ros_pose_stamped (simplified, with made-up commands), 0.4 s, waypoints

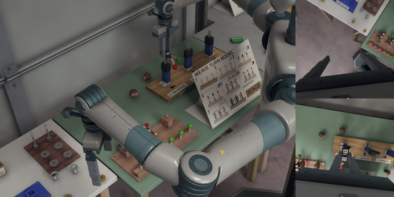R 553 -435 209, 0 0 -100, -61 -79 0, 26. L 628 427 380, 0 0 -100, 0 -100 0, 128. Base. Camera 304 1227 1357, 16 -74 -65, -98 -17 -5
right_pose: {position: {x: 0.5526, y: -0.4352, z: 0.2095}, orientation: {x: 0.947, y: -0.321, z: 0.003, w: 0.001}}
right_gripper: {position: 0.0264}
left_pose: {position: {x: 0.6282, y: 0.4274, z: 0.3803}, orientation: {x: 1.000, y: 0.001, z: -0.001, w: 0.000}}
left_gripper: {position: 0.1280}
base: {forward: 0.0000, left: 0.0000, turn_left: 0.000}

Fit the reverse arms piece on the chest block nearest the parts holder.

right_pose: {position: {x: 0.5523, y: -0.4352, z: 0.1760}, orientation: {x: 0.947, y: -0.321, z: 0.002, w: 0.001}}
right_gripper: {position: 0.0165}
left_pose: {position: {x: 0.6283, y: 0.4273, z: 0.3803}, orientation: {x: 1.000, y: 0.000, z: -0.001, w: 0.000}}
